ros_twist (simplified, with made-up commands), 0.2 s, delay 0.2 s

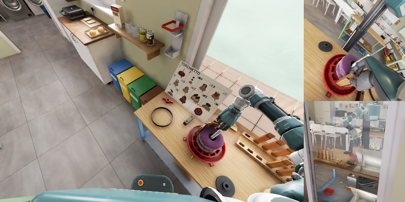R 412 -382 201, -2 2 -100, -74 67 2, 5, tips 15 36 124, 24 56 125, 6 55 125, -10 43 56, -22 42 51. Base. Camera 126 -1 821, 58 4 -81, 6 -100 0

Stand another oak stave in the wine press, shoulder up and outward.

twist: {linear: {x: 0.000, y: 0.001, z: -0.030}, angular: {x: -0.05, y: 0.00, z: 0.00}}
gripper: {position: 0.000}
thumb: {thumb_x: 0.000, thumb_y: 0.000, thumb_z: 0.000}
index: {index_x: 0.000, index_y: 0.000, index_z: 0.000}
middle: {middle_x: 0.000, middle_y: 0.000, middle_z: 0.000}
ring: {ring_x: 0.000, ring_y: 0.000, ring_z: 0.000}
little: {little_x: 0.000, little_y: 0.000, little_z: 0.000}
cmd_vel: {linear: {x: 0.000, y: 0.000}, angular: {z: 0.00}}
